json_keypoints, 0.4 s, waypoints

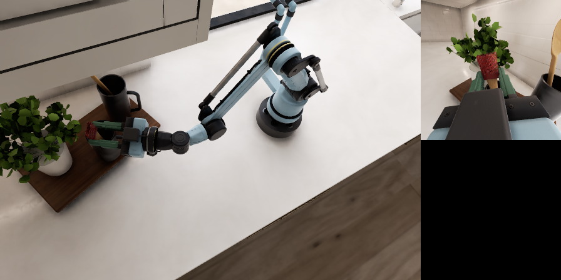R 591 -97 193, 83 -55 -5, -52 -81 27, 35. Camera 570 300 848, -32 -35 -88, -87 48 12
{"arm": {"points": [491.6, -30.9, 199.0, 605.9, -74.8, 185.9, 577.0, -119.6, 200.7]}}

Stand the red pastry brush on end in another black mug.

{"arm": {"points": [490.7, -31.3, 193.1, 613.1, -62.6, 175.7, 568.0, -132.5, 198.8]}}
